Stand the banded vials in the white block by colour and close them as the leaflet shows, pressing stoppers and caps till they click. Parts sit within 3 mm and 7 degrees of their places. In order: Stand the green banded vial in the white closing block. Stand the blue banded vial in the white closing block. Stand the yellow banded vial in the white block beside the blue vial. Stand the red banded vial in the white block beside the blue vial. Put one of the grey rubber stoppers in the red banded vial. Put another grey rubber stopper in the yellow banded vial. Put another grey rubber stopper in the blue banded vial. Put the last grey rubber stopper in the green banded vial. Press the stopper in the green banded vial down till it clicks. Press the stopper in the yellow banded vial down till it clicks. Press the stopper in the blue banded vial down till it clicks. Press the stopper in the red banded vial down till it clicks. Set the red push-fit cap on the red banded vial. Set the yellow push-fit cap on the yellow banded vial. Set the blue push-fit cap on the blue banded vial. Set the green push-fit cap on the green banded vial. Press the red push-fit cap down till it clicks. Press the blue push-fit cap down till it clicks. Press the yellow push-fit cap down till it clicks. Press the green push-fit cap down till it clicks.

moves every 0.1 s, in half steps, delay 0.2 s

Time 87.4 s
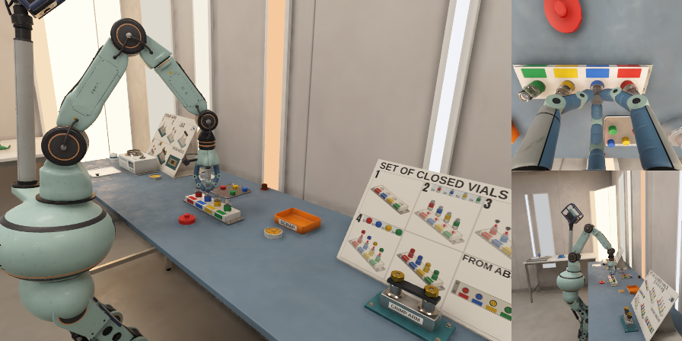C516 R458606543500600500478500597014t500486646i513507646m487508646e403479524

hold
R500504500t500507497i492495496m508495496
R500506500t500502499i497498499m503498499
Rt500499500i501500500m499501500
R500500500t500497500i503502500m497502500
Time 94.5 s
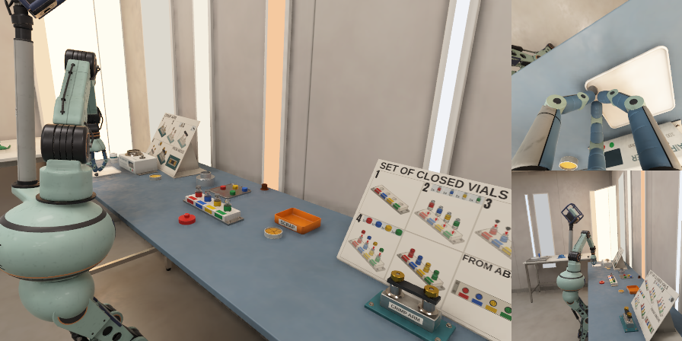C516 R313612634500600500524500597000t500491643i506504643m493503643e341496571

R538444472t500498504i502501504m498502504
R524476483498498499500m498502504
Rt500501502i500500503m500501503
R499502502t500505500i497498501m503499501
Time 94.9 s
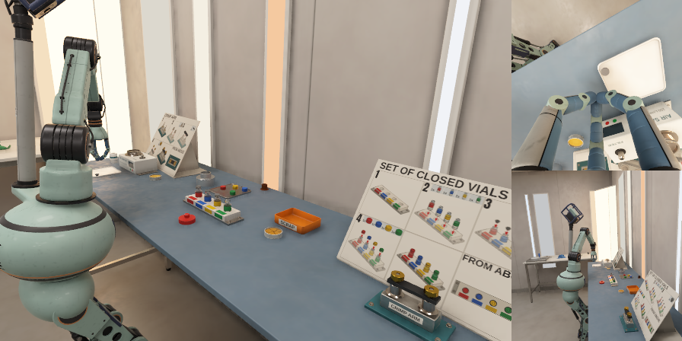C516 R320600629500600500521500598003t500490646i508504646m492505646e346488563

R497502501500500500500t500492500i508505500m492504500
R495510502t500486500i512507500m488506500
R488520505m489506500
R486524506i507504500
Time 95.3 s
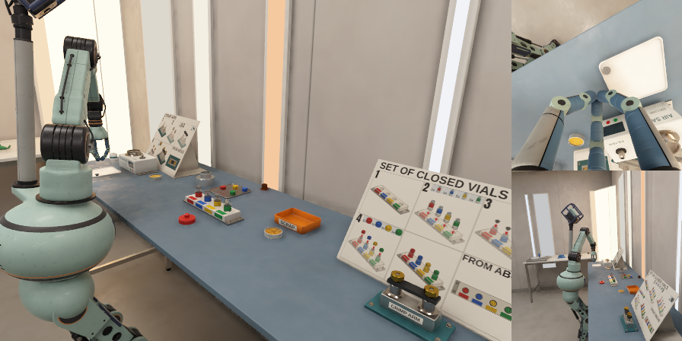C516 R320600629500600500521500598008t500487647i510506647m490506647e346488563

R486522506
R487520507
R488524505
R489526504
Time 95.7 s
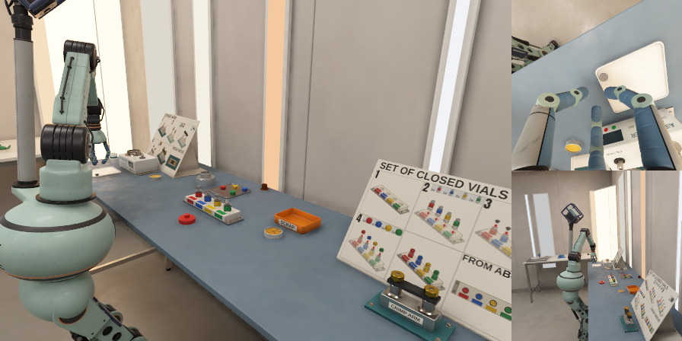C516 R316606631500600500521500598028t500477647i519511647m481511647e343492567

R492522503
R496514503
R499504502
hold
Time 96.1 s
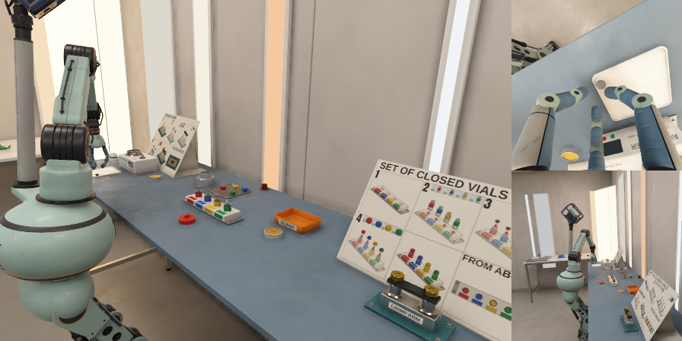C516 R315610632500600500521500598029t500477647i519511647m481511647e342495569

hold
R496510504
R492520507
R490526506
R494526504
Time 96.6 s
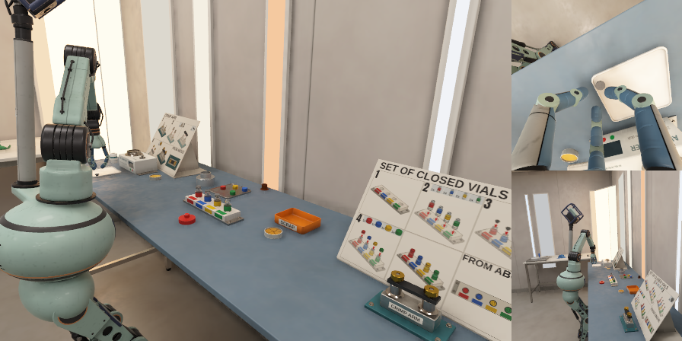C516 R314612632500600500521500598029t500477647i519511647m481511647e341496571

R497526501
R500526500
R499516502
R500508500
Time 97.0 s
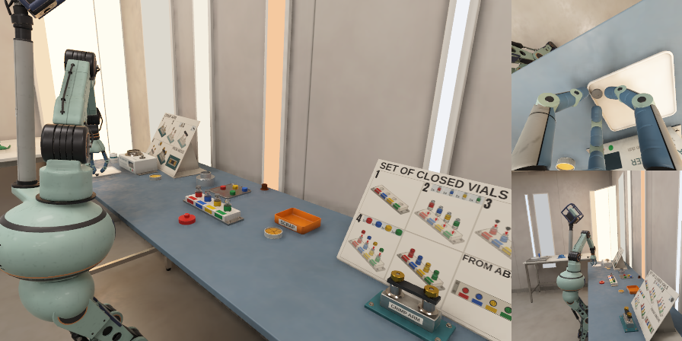C516 R313617633500600500521500598029t500477647i519511647m481511647e340499573

hold
hold
hold
hold
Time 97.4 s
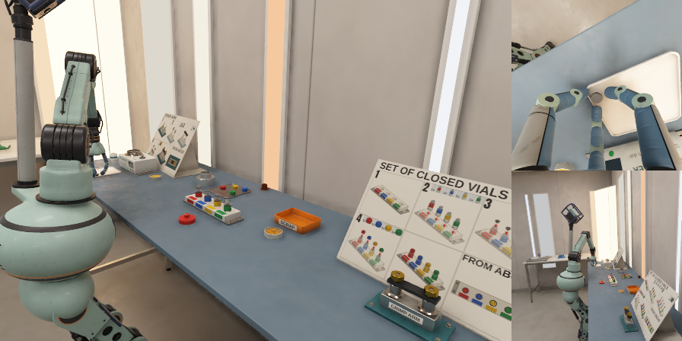C516 R313619633500600500521500598028t500477647i519511647m481511647e340500573

Rt500506500i495497500m504497500
R500500500
Rt500506500i495497500m505497500
Rt500506500i495497500m505497500
Rt500506500i495497500m505498500
Rt500501500i499500500m503499500
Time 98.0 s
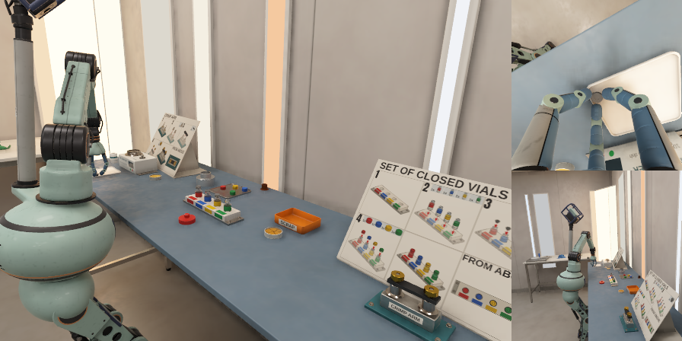C516 R313619633500600500521500598019t500483647i515508647m485509647e340500573

Rt500504498i494497497m505497497
Rt500505497i493496495m506496496
hold
hold
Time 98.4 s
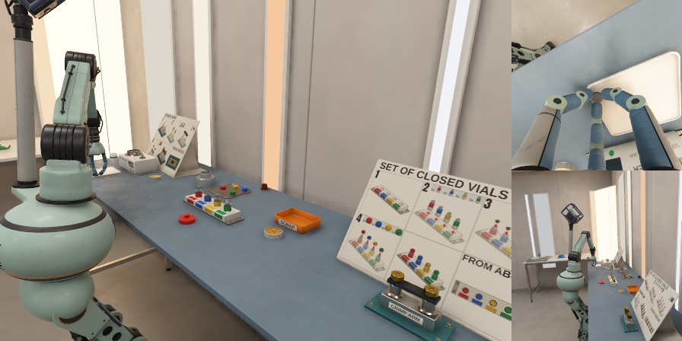C516 R313619633500600500521500598014t500485647i513508647m487507647e340500573

Ri494496497
Ri495496498
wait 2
R500500500
R500496500
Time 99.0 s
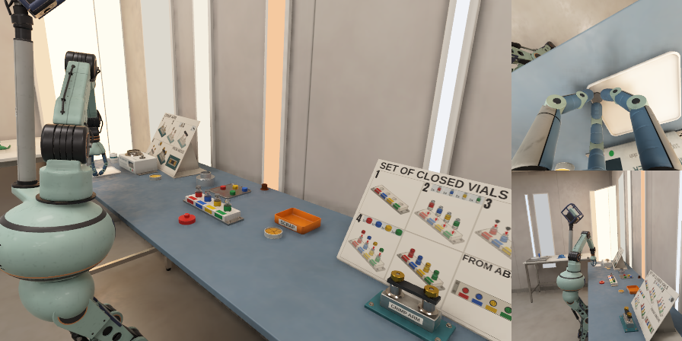C516 R313619633500600500521500598014t500486647i513508647m487507646e340500573

R498494504
R498494513
R498498521i497499498
R498500526
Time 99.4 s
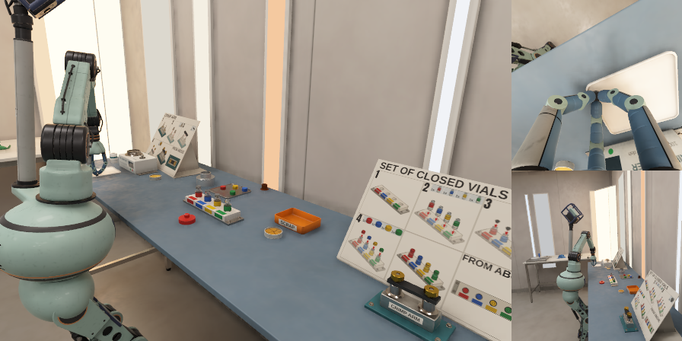C516 R313618634500600500521500598005t500489645i510505645m491505645e340500573

R497502523
R498504521i497499499
R498506517
R498506508
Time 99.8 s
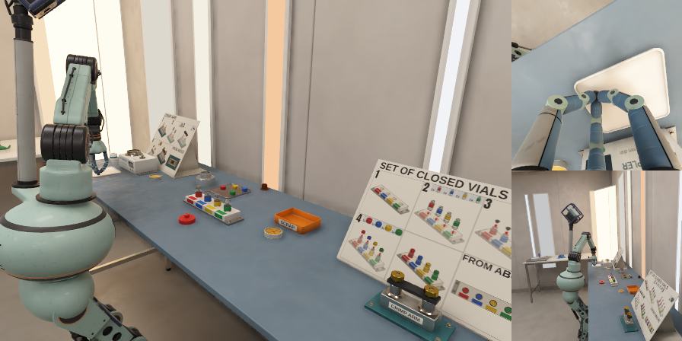C516 R312618639500600500521500598005t500489645i509505645m490505645e339503576

R498506504
R499508502
hold
hold
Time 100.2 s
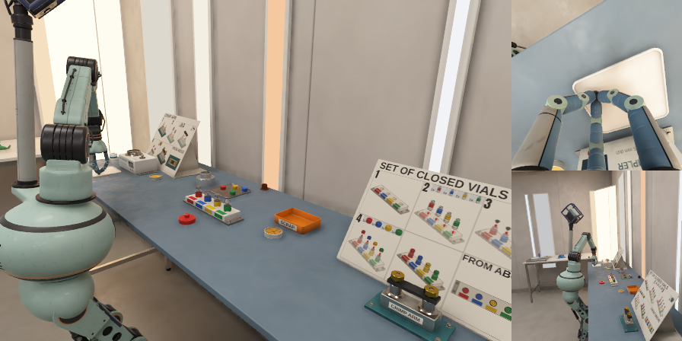C516 R312618640500600500521500598005t500489645i509505645m490505645e339504576

R500500500i498499499m502500499
R500496500t500497500i502502500m498502500
R499494502t500491501i507505501m493505501
R500494500t500489501i510506502m490506502
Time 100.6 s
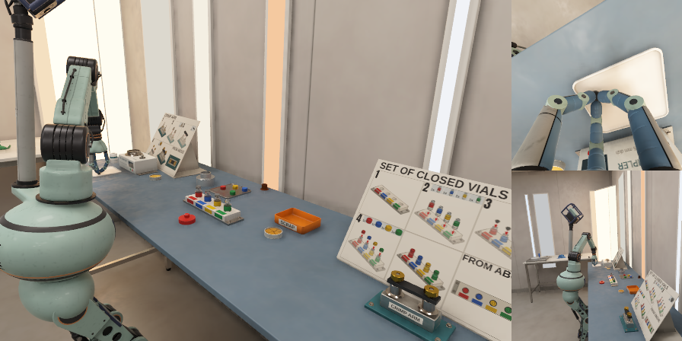C516 R312618640500600500521500598006t500489645i509505645m490505644e339504576

R500496500
Rt500496501
hold
hold
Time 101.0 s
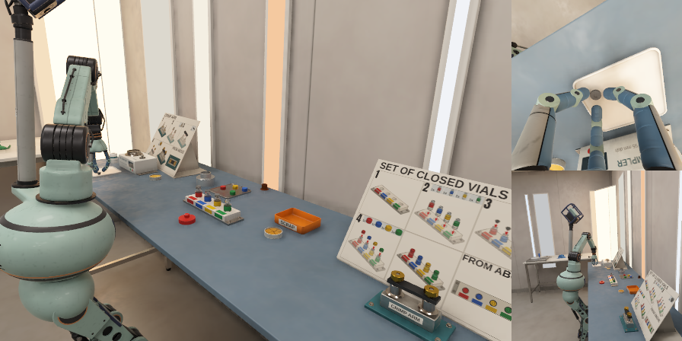C516 R312617640500600500521500598027t500478646i518511647m481511646e339504576

R501506498
R500512496
R499514497
R501512498
R501508498
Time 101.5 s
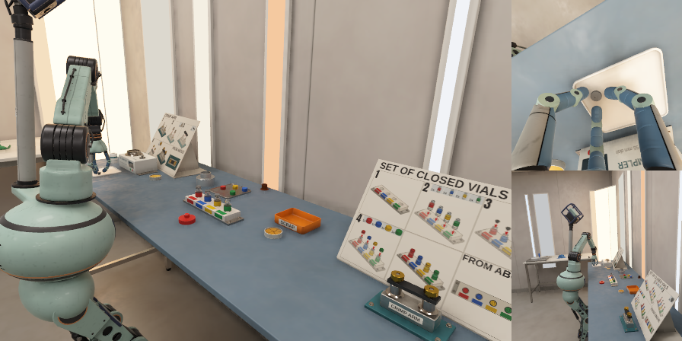C516 R312618640500600500521500598028t500478647i519511647m481511646e339504576

R500506500
hold
hold
Rt500506500i496498500m504498500
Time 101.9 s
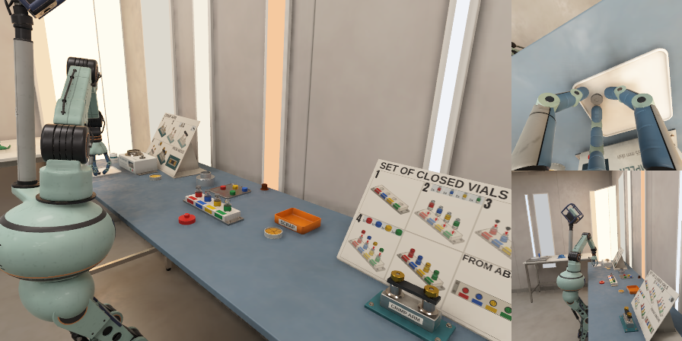C516 R312620640500600500521500598028t500478647i519511647m481511646e339505577

hold
Rt500506500i496498500m504498500
Rt500506500i496497500m504498500
Rt500505500i496497500m504498500
Ri496497500m504497500
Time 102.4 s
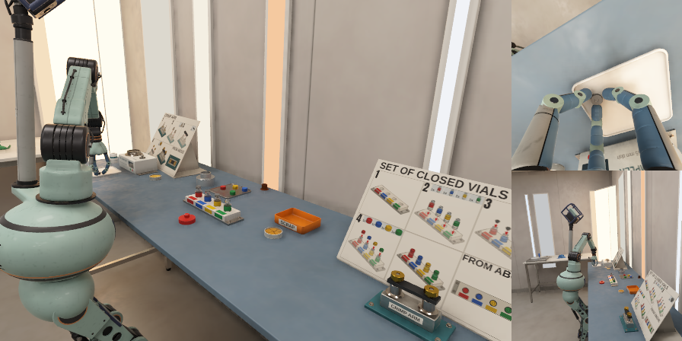C516 R312620640500600500521500598018t500484647i515509647m484509647e339505577

R500502500t500503498i496498498m504498498
Rt500507496i491495495m508495495
Rt500510494i487493492m513493492
Rm512493493
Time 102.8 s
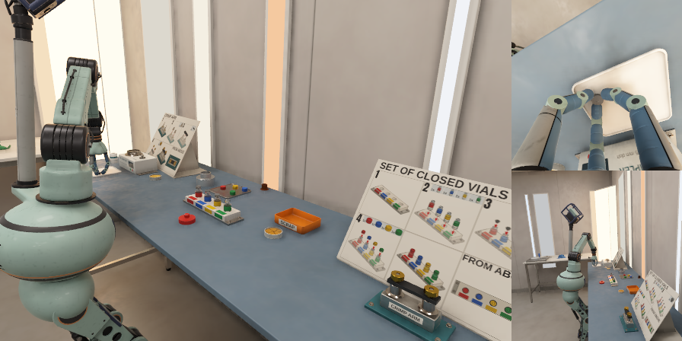C516 R312620640500600500521500598015t500486647i514508647m486508647e339505577

R500500500
R500492500
R500480500
R500462500500498500500
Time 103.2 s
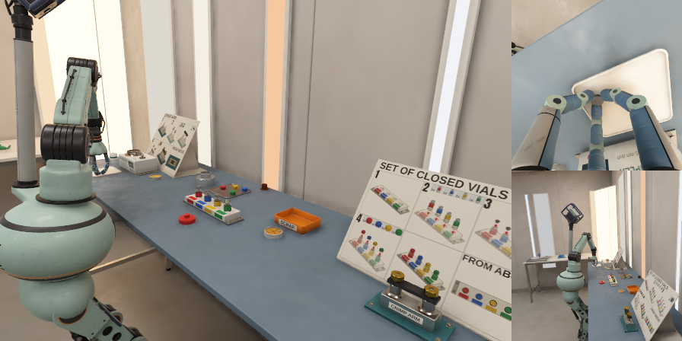C516 R312620640500600500521500598013t500487646i513507646m486508646e339505577

R504444497500496500500
R516426490500494500500
R531420478500494500500
R555432462500494500500
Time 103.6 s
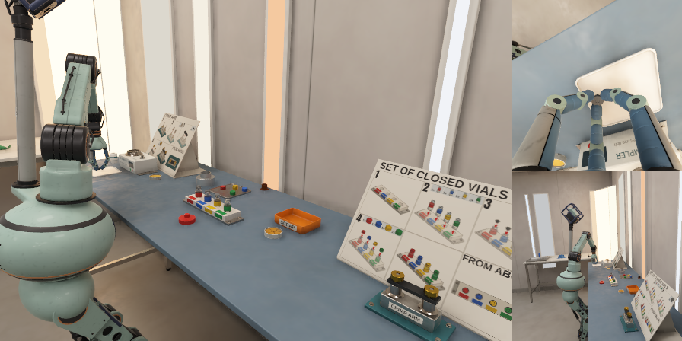C516 R313610639500600500519500598013t500487646i513507646m486508646e341498572

R573456447498494499500
R584476439498494499500
R588490436498494499500
R587496438498494499500
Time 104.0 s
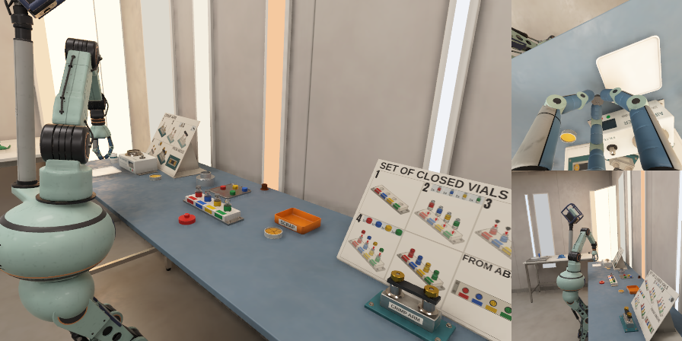C516 R326598630500600500514500599013t500487646i513507646m486508646e351485561

R589498437500494500500
R588498436501494498500
R588496436499494497500
R588496436498494499500
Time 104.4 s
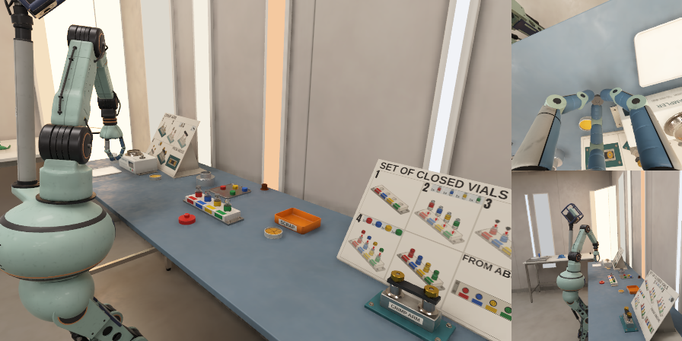C516 R346597616499600501510499600013t500487646i513507646m486508646e360477550

R589496437498496499500
R590496435498496499500
R588498436498494499500
R587498438499494497500
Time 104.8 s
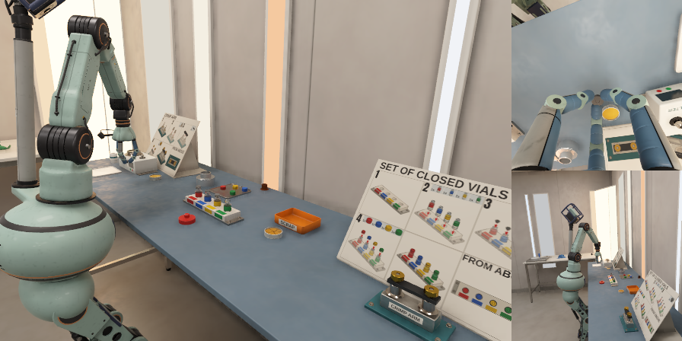C516 R365596602500600501506499600013t500487646i513507646m486508646e367472539

R588496439499494497500
R589496437498494499500
R589498437498494499500t500508496i488494493m513494493
R589498437499494497500
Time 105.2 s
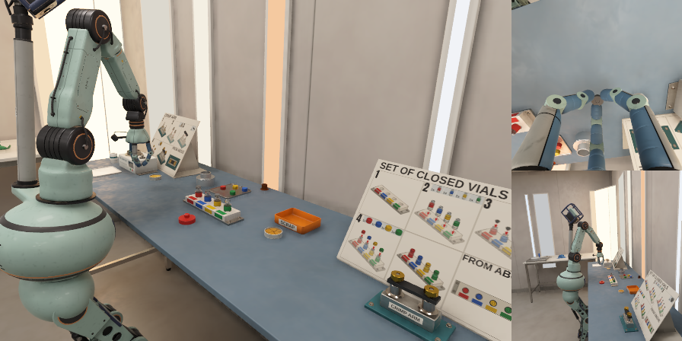C516 R385595588500600501501499600013t500487646i513507646m486508646e371469530

R589496437499494497500
R588496436498494499500
R590496435498494499500
R591498438
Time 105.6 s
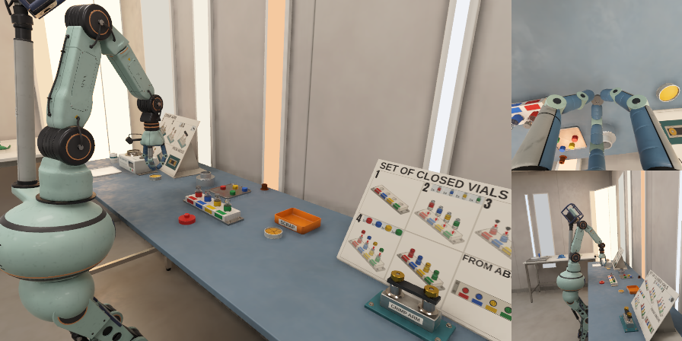C516 R404595574500600501496499600013t500487646i513507646m487508646e375468524

R590498440499496497500
R591498438499494497500
R589496437498494499500
R592496436498494499500
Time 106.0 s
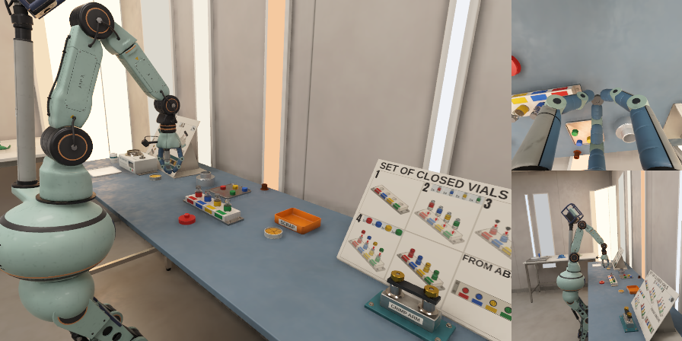C516 R424594560500600501492499600013t500487646i513507646m487508646e379469522

R592498436498494499500
R592498436499494497500
R591498438499494497500
R592498436498494499500
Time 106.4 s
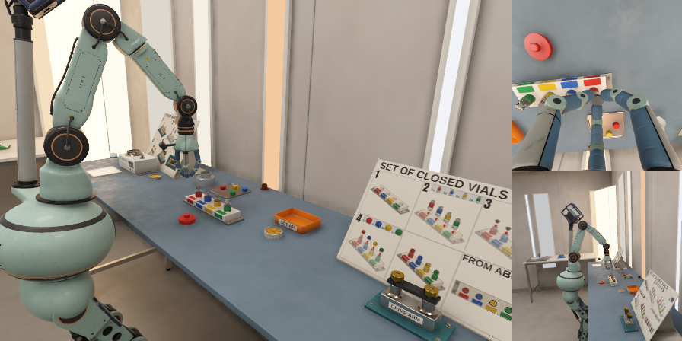C516 R441594548499600501488499599013t500487646i513507646m487508646e386470521

R592498436498494499500
R592500436499494497500
R586504440499494497500
R576514446498494499500
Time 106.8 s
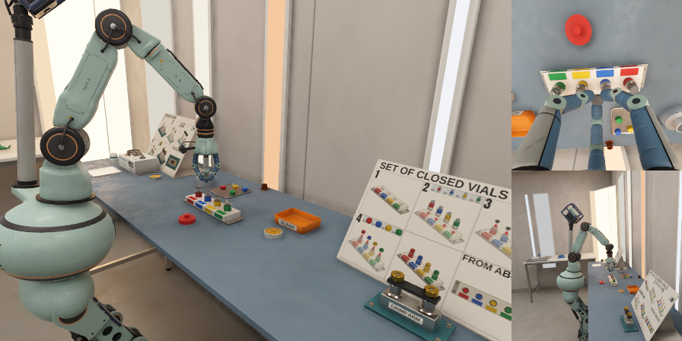C516 R463593532500600501483499599013t500487646i513507646m487508646e400476518

R562528457498494499500
R535538475498494499500
R510540494501496498500
R499526502501498498500
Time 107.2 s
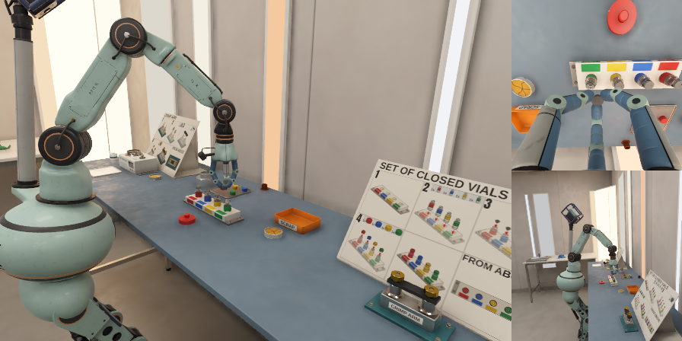C516 R478597522500600500478500598013t500487646i513507646m487508646e411482515

R499512502
hold
hold
hold
